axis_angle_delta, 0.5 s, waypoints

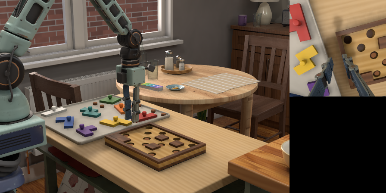R 467 -48 74, -1 -1 -100, 0 -100 1, 30. Base. Camera -434 -1195 578, 62 73 -29, 76 -65 -1

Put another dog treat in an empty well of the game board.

position: 4.4 18.3 -0.1; rotation: 0.99 -0.10 0.00 0.5
base: 0.0 0.0 0.0
